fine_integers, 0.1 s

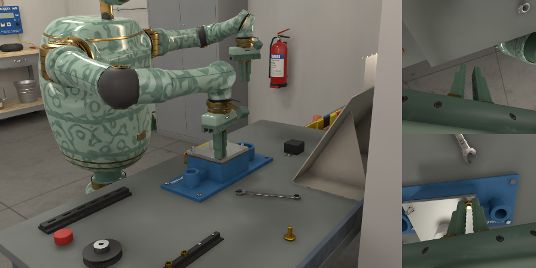R 477 -143 97, -1 0 -100, -24 -97 0, 12. L 418 361 212, 0 0 -100, -80 -59 0, 13. Base. Camera 799 -1126 491, -34 89 -31, 94 35 -4
47656,-14276,9729,31162,-3816,-91,1203,41844,36127,21225,28010,-14148,-18,1282,0,0,0

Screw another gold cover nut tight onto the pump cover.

47705,-14276,9785,29372,-11117,-103,3,41846,36124,21223,28014,-14149,-20,1282,2,2,-3
